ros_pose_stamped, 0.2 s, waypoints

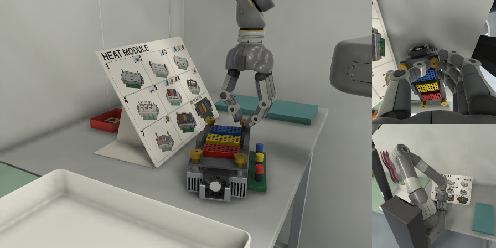R 377 85 106, -1 1 -100, -94 -34 0, 16, tips 0 -20 176, 30 18 178, 0 19 178, -30 17 178. Base. Camera -67 699 361, 69 -64 -35, -68 -73 0
pose: {position: {x: 0.3767, y: 0.0851, z: 0.1059}, orientation: {x: -0.817, y: 0.576, z: 0.005, w: 0.000}}
gripper: {position: 0.0158}
thumb: {thumb_x: 0.0000, thumb_y: -0.0199, thumb_z: 0.1759}
index: {index_x: 0.0303, index_y: 0.0175, index_z: 0.1778}
middle: {middle_x: 0.0000, middle_y: 0.0192, middle_z: 0.1781}
ring: {ring_x: -0.0303, ring_y: 0.0173, ring_z: 0.1780}
base: {forward: 0.0000, left: 0.0000, turn_left: 0.000}

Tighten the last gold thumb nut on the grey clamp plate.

pose: {position: {x: 0.3777, y: 0.0855, z: 0.1038}, orientation: {x: -0.654, y: 0.757, z: 0.001, w: -0.001}}
gripper: {position: 0.0010}
thumb: {thumb_x: 0.0000, thumb_y: -0.0185, thumb_z: 0.1760}
index: {index_x: 0.0303, index_y: 0.0172, index_z: 0.1785}
middle: {middle_x: 0.0000, middle_y: 0.0104, middle_z: 0.1751}
ring: {ring_x: -0.0303, ring_y: 0.0175, ring_z: 0.1785}
base: {forward: 0.0001, left: 0.0000, turn_left: 0.000}
